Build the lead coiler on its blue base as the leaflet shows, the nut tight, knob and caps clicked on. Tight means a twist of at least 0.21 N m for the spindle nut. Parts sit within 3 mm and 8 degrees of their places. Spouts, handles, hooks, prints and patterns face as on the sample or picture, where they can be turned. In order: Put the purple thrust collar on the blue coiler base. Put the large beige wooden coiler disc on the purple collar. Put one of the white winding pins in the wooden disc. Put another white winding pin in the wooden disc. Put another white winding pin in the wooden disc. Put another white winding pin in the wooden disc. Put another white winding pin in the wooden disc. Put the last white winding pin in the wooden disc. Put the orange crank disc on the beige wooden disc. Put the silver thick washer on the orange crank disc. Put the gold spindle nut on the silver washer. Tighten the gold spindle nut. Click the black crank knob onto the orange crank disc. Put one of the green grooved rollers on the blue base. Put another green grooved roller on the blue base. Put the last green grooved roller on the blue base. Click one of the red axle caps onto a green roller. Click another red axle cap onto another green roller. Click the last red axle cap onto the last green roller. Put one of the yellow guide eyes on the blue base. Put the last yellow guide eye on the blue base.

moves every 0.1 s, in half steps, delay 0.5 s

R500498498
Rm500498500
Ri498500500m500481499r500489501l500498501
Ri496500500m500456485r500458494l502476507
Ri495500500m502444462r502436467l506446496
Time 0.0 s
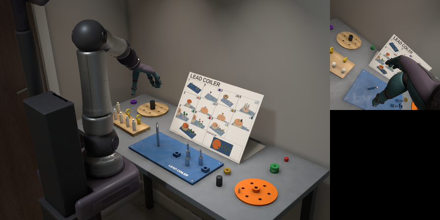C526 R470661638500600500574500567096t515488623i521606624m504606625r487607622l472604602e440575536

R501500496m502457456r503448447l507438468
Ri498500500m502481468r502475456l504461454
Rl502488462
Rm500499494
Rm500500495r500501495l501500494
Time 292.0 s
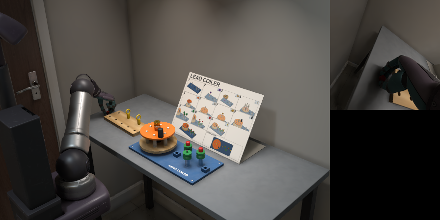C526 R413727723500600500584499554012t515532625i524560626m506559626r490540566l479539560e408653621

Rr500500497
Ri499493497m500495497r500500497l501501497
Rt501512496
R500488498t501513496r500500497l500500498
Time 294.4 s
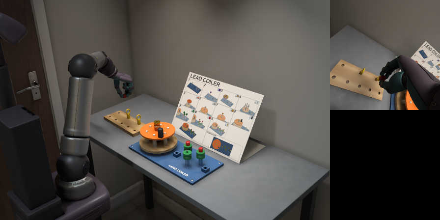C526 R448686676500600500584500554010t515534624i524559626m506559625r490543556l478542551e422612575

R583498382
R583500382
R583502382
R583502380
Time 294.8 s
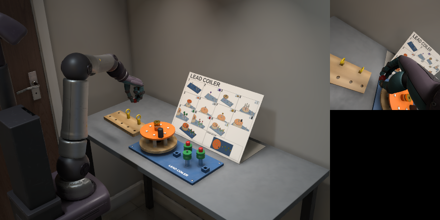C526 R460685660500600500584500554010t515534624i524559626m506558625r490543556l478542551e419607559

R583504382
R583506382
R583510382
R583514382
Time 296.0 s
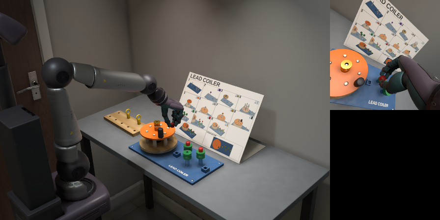C526 R503690600500600500585500553010t515534624i524559626m506558625r490543556l478542551e410605543

R504530491
hold
R498502500
R498500500t501514496
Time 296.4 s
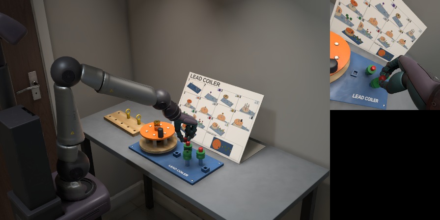C526 R512701589499600500584501553010t515534624i524559626m506558625r490543556l478542551e418605546

hold
hold
hold
R498500500
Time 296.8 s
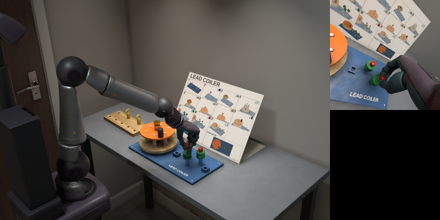C526 R512704588500600500585500553010t515534624i524559626m506558625r490543556l478542551e420606547

R498500501
hold
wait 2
R498502500
R498506500502500499500
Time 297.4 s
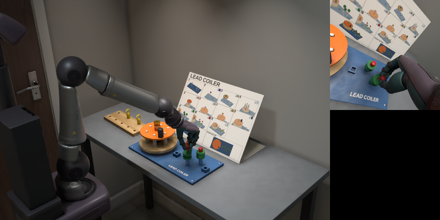C526 R512704588500600500584500553010t515534625i524559626m506558625r490543556l478542551e420606547

R498508500
R499508498
R499508498
R499512498
R499514498
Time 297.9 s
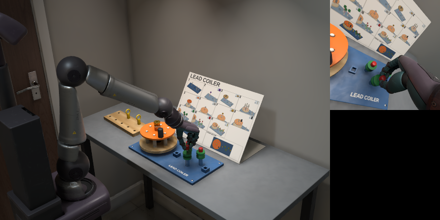C526 R512704589500600500584500554010t515534625i524559626m506558625r490543556l478542551e420606547

R500514500
R500510500
hold
hold
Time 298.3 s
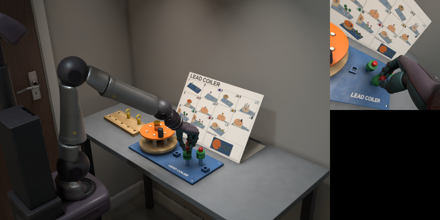C526 R512706589501600500584499554010t515534625i524559626m506558625r490543556l478542551e421606547

hold
R500500500t501507498i499495499m500497499
R500496500500500502500t501500500i500500501m500499500
R502488500t500498500i500502500m500502500
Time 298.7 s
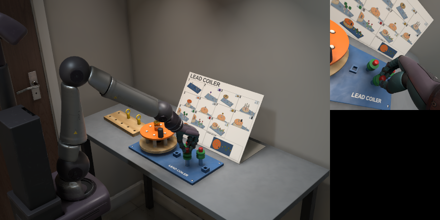C526 R512708589501600501585499553010t514534625i524559626m506558625r490543556l478542551e422606547

R502480500t500496500i500504500m500504500
R502476500i500504499m500504500
R502480500m500503500
Rt501500500r500499502l500499503
R500494500r500498506
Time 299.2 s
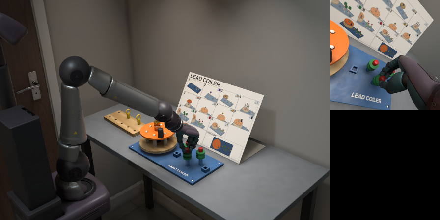C526 R512707589500600500584500554013t515532625i524560627m506559626r490543556l478542551e422606547

Rt500501500r500499504l501498506
Rt500507500i500493500m501495500r500498508l501498506
Rr500499506l501499505
Rt500507500i500493500m500494500
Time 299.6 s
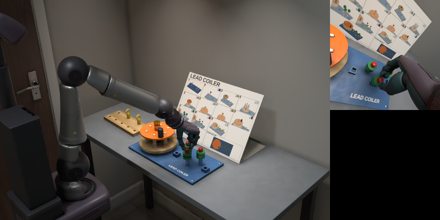C526 R513704589500600500585500553019t514529625i524563626m506563626r490543556l478541552e421606547

Rt500506499i500493499m500494499
Rt500506499i500493499m500494499
Rt500506500m500495500
Rt500501500i499499500m499500500
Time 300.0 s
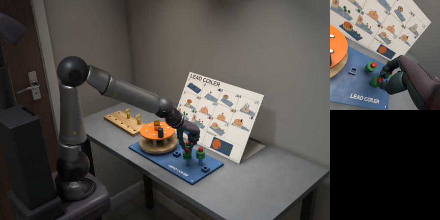C526 R513704589500600500585500553010t515534625i524559626m507560626r490540565l479539559e421606547

R499502498t501507498i499496499m499497499r500500499l500500499
R499506498t502514494i498492497m499493496r500500497l500500497
R499512498t502518492i497490496m500491496l501500497
R499518498t501509497i498495498m500496498r500500497l501501497
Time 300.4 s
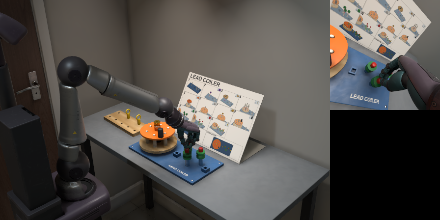C526 R513704589500600500585500553000t515541624i524551625m507553625r490540566l479539560e421606547

R499526498t502513495i498493497m500495498r500500497l501501497
R499534498t502515494i498491497m499494497
R499536498t501515493i498491497r500500497l500500498
Rr500501497l500500498
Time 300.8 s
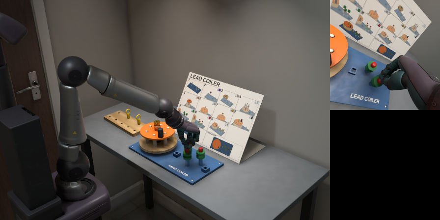C526 R513705589500600500585500553000t515544623i523550625m506550624r490540563l479539557e421606547

Rt501514494i497491496l500500498
Rr500501497l500501498
Rl500501498
Rr500501498
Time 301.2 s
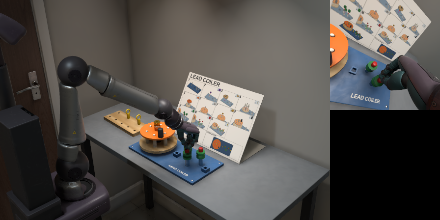C526 R512705589501600501585499553000t516545623i524550626m505550623r490540560l479540554e421606547

R500522498t502515494i497491496m500494498l500501499
R502506499
R502498499t501513495i498492497m500495498r500501500
R502494499t500502499i499500499m501503500r500500503l501498502
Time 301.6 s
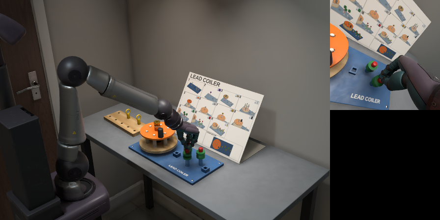C526 R512705589501600501585499553000t516545622i524550625m505550623r490541557l478541552e421606547

R500492498t500490501i501510501m501510501r500498508l501497505
R499494498t500485501i501511500m501512501l501498508
R497504497i501510500l500499506
R497522497i499505500m500505501r500500503
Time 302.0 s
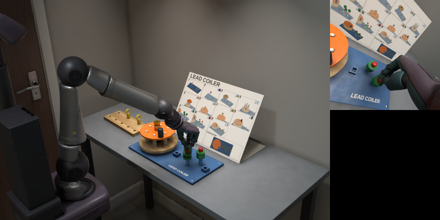C526 R513705589500600500584500554000t516545623i524551626m506550624r490542556l478542551e421606547

R497530497t500504501i499494500m500496501r500500502l500500502
R498524500t500505501i499494500m500495500
Rt500502501i500493500m500494500
Rt500505499i499497499m500498499
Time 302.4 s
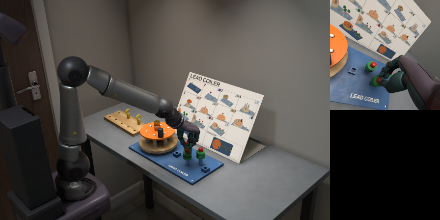C526 R513704589500600500585500553013t515533624i525561626m507561625r490540564l479539558e421606547

Rt501514496i499494498m499495498r500501498l500500498
R499504498t502521492i498491496m499492496r500500497l501500497
Rt502523491i498490496m499491495
Rt502523491i498490496m500490495r500500497l501501497
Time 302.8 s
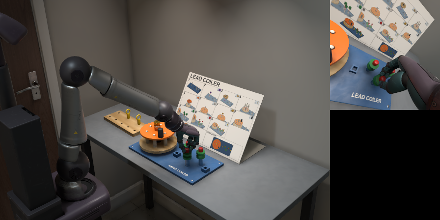C526 R512708589500600500584500553011t515532625i524557626m507559626r490540566l479539560e422606548

R500500498t502522492r500500497
R500494498l500500498
R500492498r500500497l500500498
R500492498
Rm499489496r500501497l500501498
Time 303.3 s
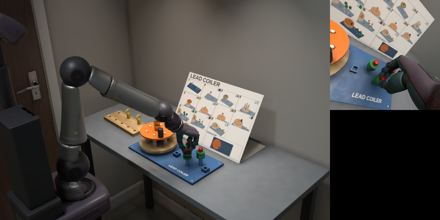C526 R512708589500600500584500554009t515534624i524556625m506559625r490540563l479539557e422606548

hold
hold
R500496498t501512497i498495499m499495498
Rt500501500i500500501m500500499r500499501l500500501
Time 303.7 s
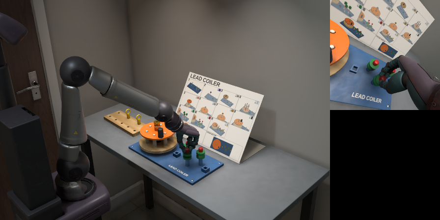C526 R512708589499600500584500554009t516534625i525556625m507559625r491540559l479540554e422606548

R499490498t500498500i500502500m500503500
R499484498t500497499i500504499m501505499
R499478498t500493499i501512499m500509499r500500502l500500501
R498478500t499494499i499510499m500506500r500500503l500500502
R498484500t499497500i499506500r500499503
Rr500500502
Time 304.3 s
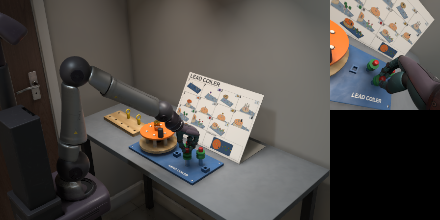C526 R512708589500600500585500553012t516532625i525557627m507559626r491540558l479540553e422606548

Rr500500502l500500502
Rt500501500m499500500r500500502
hold
Rr499501503l501499503
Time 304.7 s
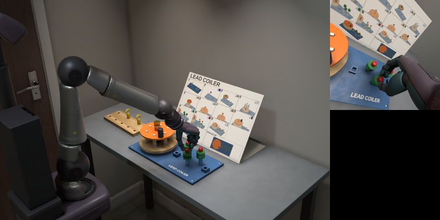C526 R512704589500600500585500553027t515526624i524568625m507567625r491540561l478540555e420606547

Rt500499500i500502500m500499499
Rt500491501i499511502m499491494r500500502l500500501
Rt500477502i497525502m499481478r500500501l500499501
Rt500467499i495532499m500480463
Rt500470497i492527496m501488460
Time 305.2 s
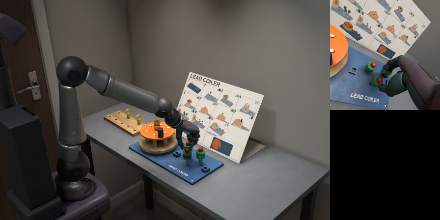C526 R512704589500600500585500553026t515527624i524567625m506567626r490540565l479540558e420606547

Rm501495472
Rm501498489
Rm500499495
hold
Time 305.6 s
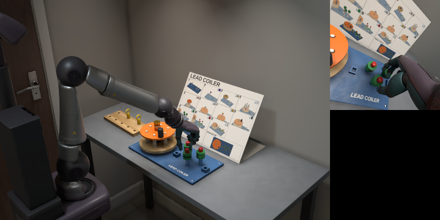C526 R512704589500600500585500553055t515501626i520596627m505546596r490540566l479539560e420606547

hold
R497480503t500506501i500497501m500500499
R491460512499498498500t500518502i500489502
R477438536497496497500i500487501
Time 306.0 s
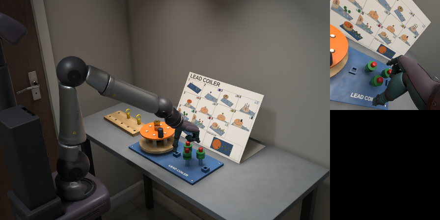C526 R512704589500600500585500553072t515488623i515606624m506544575r490540566l479539560e420606547

R461430563497494497500t500514500i500486500
R449436589497494497500t500511500i500489500
R439448603497494497500t500513500i500487500
R435464612t500508500i500487500
R432474616498496500500t500505500i500495500
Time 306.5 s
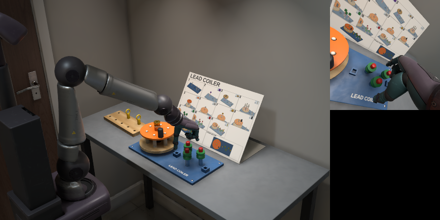C526 R510698592501600499584500555050t515504625i515593625m506544575r490540566l479539560e417605546

R432482618498496500500t500502500i500495500
R432488618
R432492618t500502500i500495500m500500499r500500499l500500499
R432494618500498498500t501500500i500499500r500500499
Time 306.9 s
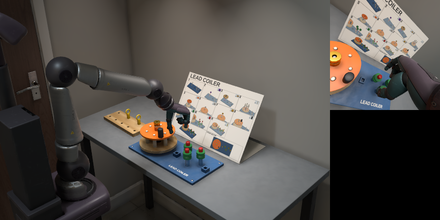C526 R502690607502600497582500557031t515516625i515580625m506544575r490540566l479539560e412605544

R432498618t501508499i501492499m500500499
R432500618499496498500t500501500i500501500m500500501r500500501
R430506617t500499500m500500501r500500501
R432508618498496500500
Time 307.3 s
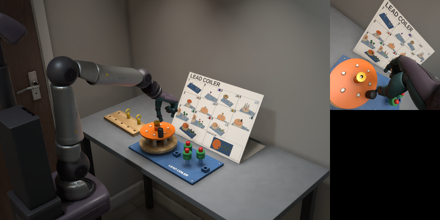C526 R489687629503600496581500559026t515518625i515574625m506544574r490540566l479539560e413605547

R430514615e532518573
R432520616498496500500
R433530612499496498500
R436540608499494498500
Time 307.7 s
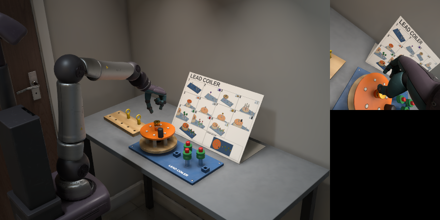C526 R477688648504600495580500560025t515519624i516574625m506544574r490540566l478539559e418606555

R440558599499494498500
R449572585499494498500
R464576557499494498500
R480566532499496498500
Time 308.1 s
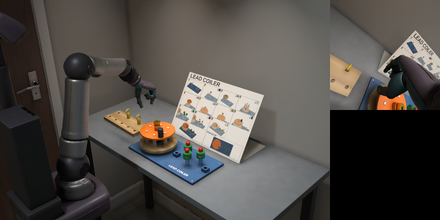C526 R466692668505600494579500562026t515518624i515575625m506544574r490540566l478539559e423610568

R491542510
hold
R499506498
hold
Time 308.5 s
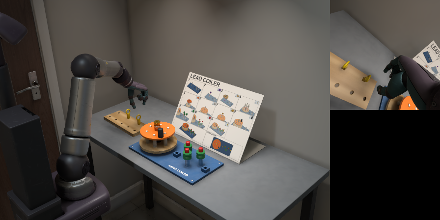C526 R458702680506600492577500564026t515518624i515575625m506544574r490540566l478539559e424616583

hold
R500516498
R501534496t500505500i500495500
R501548496
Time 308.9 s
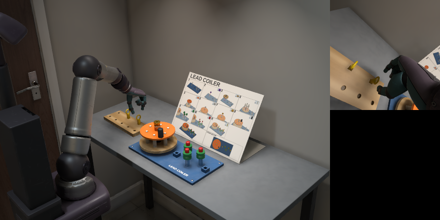C526 R457707682507599492576500565026t515518624i515575625m506544574r490540566l478539559e424618586

R501546496t500505500
R499532496t500504500i500495500
R499516496500498498500t500504500
R499502498t500504500i500495500
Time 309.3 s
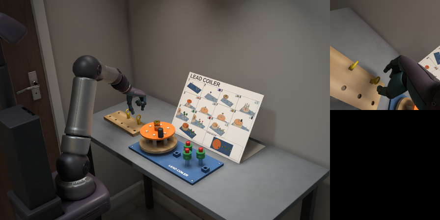C526 R457710682507599492576500565025t515519624i515574625m506544574r490540566l478539559e424618587

Rt500504500i500495500
Rt500501500i500499500
Rt500505499i500495499m500500499r500500499
Rt501510497i501491497m500500497r500500497l501501497
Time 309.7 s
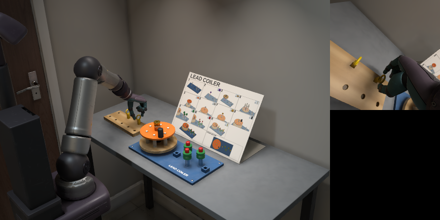C526 R457716682507599492576500565016t515525624i516568625m506544574r490540566l478539559e423620589

Ri501490497
Rt500511497i501489497m500500497r500500497
Rm500500497r500500497l501500498
Rm500500497r500500497l500500498
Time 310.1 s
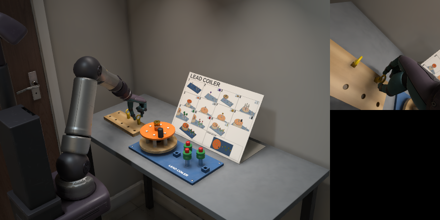C526 R457716682507599492576499566015t515526625i515567626m506544574r490540566l478539559e423620589

Rt501511498m500500497r500500497l500500498
R501498496
Rm500500497r500501497l500501498
hold
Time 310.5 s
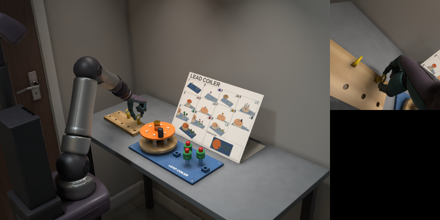C526 R457716682507599492576500566013t515527624i515565625m506544571r490540562l479540556e423620589

hold
Rm500500497r500501498l500501498
hold
hold
R500480498m500501499r499501499
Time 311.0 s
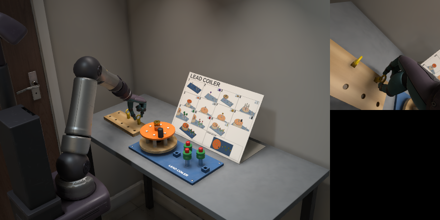C526 R457716682507599492576500566013t515527624i515566625m506544566r490541558l479541553e423620589

R501462496
R501436496
R502416492
R508396483
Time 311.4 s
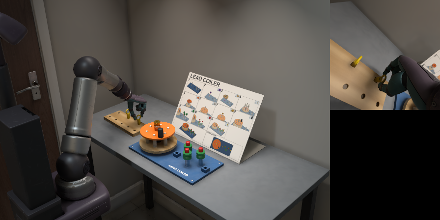C526 R457716682507599492576500566013t515527624i515566625m507544563r490541556l478541551e423620589

R517382469500498500500
R528380451
R536386432500496502500
R547404414
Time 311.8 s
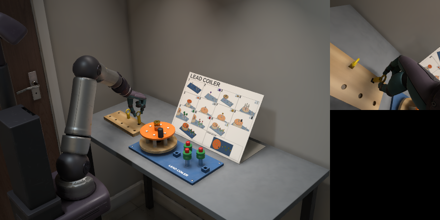C526 R458706681507599492576499565013t515527624i515566625m507545563r490542556l478542551e423617586

R556422402
R562442391500498500500
R566458386
R567472380500498500500
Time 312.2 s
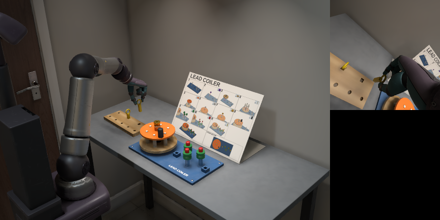C526 R462689675508599492575499566013t515527624i515566625m507545563r490542556l478542551e423612575

R569484379500498500500
R569494379
R569502379500498500500
R569512379
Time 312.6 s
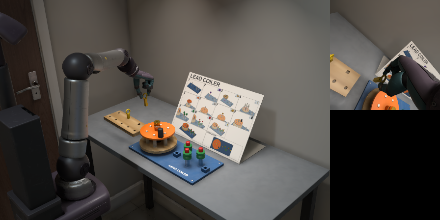C526 R471678659507599492574500567013t515527624i515566625m507545563r490542556l478542551e420607560

R569522381500498500500
R566538384
R562552391498496500500
R556574402
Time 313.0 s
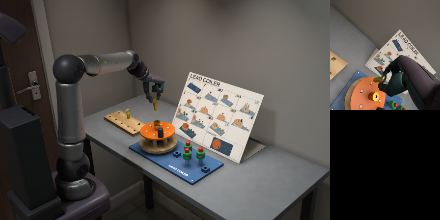C526 R485676637507599493573500568013t515527624i515566625m507545563r490542556l478542551e415605549

R549592415
R535608436500498500500
R523614456
R512600476500498500500
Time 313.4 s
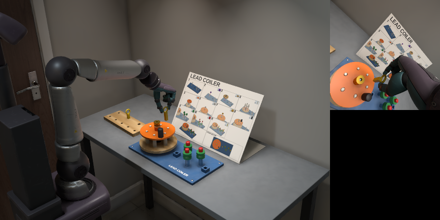C526 R496683618507599493572500569013t515527624i515566625m507545563r490542556l478542551e411605545

R505576487
R501544494
R499520498
hold
